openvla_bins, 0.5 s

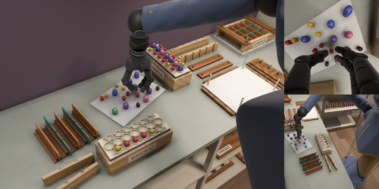R -22 -32 1195, -4 72 69, 94 -19 27, 18, tips 0 -21 177, 15 19 178, -15 19 178. Camera 866, 4 -72 -69

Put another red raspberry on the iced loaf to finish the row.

127 142 141 128 128 128 30 128 128 128 128 128 128 128 128 128
